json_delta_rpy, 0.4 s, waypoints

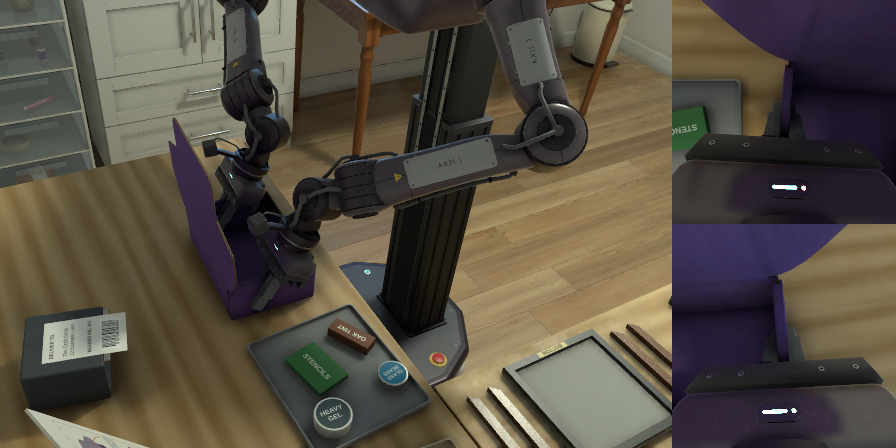R 475 68 821, 49 -2 -87, -4 -100 1, 9. L 487 293 830, 51 -2 -86, -4 -100 0, 8. Base. Camera 788 1008 1623, -41 -66 -63, -88 48 7

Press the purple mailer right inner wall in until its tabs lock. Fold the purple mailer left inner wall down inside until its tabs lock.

{"right": {"position": {"x": -0.2, "y": -0.5, "z": -3.5}, "rotation": {"roll": -0.3, "pitch": -0.1, "yaw": 0.1}, "grip": 0.00}, "left": {"position": {"x": -0.6, "y": 1.1, "z": -22.8}, "rotation": {"roll": -0.5, "pitch": 0.2, "yaw": 0.0}, "grip": 0.07}}
